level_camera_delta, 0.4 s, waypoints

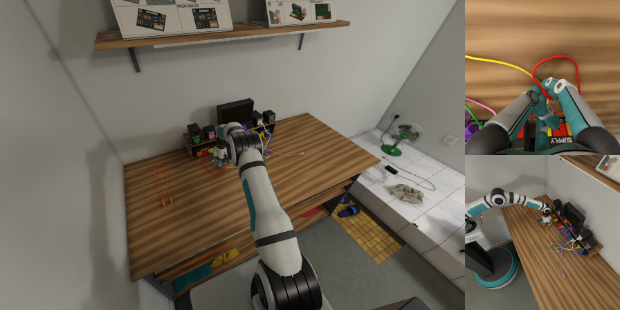R -72 801 783, -7 100 4, -89 -9 45, 26, tips 0 28 99, 10 -3 147, 12 13 148, -12 13 147, -10 -4 147. Base. Camera 835, 0 68 73, 100 0 0

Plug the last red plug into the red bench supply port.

R466496511505530509489t500500501i500500499m492502497r510501498l504505497 B500500500
